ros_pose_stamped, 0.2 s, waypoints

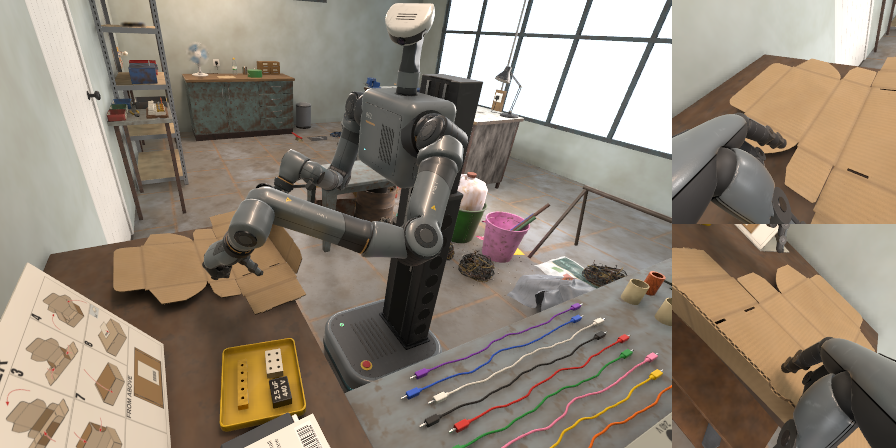R 460 -42 47, -4 -1 -100, 97 26 -4, 71, tips 17 -13 122, 29 105 124, 6 44 75, -13 40 67. L 618 199 99, -26 -25 -93, -85 52 10, 71, tips 17 13 121, 29 -106 124, 6 -44 75, -13 -40 67. Base. Camera 687 891 614, -38 -78 -49, -91 41 4
right_pose: {position: {x: 0.4605, y: -0.0420, z: 0.0470}, orientation: {x: -0.610, y: -0.792, z: 0.017, w: 0.012}}
right_gripper: {position: 0.0706}
right_thumb: {thumb_x: 0.0169, thumb_y: -0.0126, thumb_z: 0.1218}
right_index: {index_x: 0.0289, index_y: 0.1049, index_z: 0.1239}
right_middle: {middle_x: 0.0056, middle_y: 0.0440, middle_z: 0.0751}
right_ring: {ring_x: -0.0131, ring_y: 0.0401, ring_z: 0.0670}
left_pose: {position: {x: 0.6181, y: 0.1995, z: 0.0988}, orientation: {x: 0.486, y: -0.854, z: 0.046, w: 0.181}}
left_gripper: {position: 0.0710}
left_thumb: {thumb_x: 0.0171, thumb_y: 0.0127, thumb_z: 0.1215}
left_index: {index_x: 0.0290, index_y: -0.1056, index_z: 0.1236}
left_middle: {middle_x: 0.0056, middle_y: -0.0439, middle_z: 0.0751}
left_ring: {ring_x: -0.0131, ring_y: -0.0403, ring_z: 0.0668}
base: {forward: 0.0000, left: 0.0000, turn_left: 0.000}

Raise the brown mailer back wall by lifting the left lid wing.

right_pose: {position: {x: 0.4651, y: -0.0417, z: 0.0248}, orientation: {x: -0.611, y: -0.791, z: 0.014, w: 0.011}}
right_gripper: {position: 0.0704}
right_thumb: {thumb_x: 0.0172, thumb_y: -0.0120, thumb_z: 0.1218}
right_index: {index_x: 0.0290, index_y: 0.1050, index_z: 0.1240}
right_middle: {middle_x: 0.0056, middle_y: 0.0438, middle_z: 0.0756}
right_ring: {ring_x: -0.0130, ring_y: 0.0401, ring_z: 0.0669}
left_pose: {position: {x: 0.6420, y: 0.2116, z: 0.0916}, orientation: {x: 0.577, y: -0.783, z: 0.083, w: 0.218}}
left_thumb: {thumb_x: 0.0169, thumb_y: 0.0126, thumb_z: 0.1215}
left_index: {index_x: 0.0292, index_y: -0.1055, index_z: 0.1237}
left_middle: {middle_x: 0.0056, middle_y: -0.0436, middle_z: 0.0759}
left_ring: {ring_x: -0.0130, ring_y: -0.0403, ring_z: 0.0667}
base: {forward: 0.0001, left: 0.0000, turn_left: 0.000}
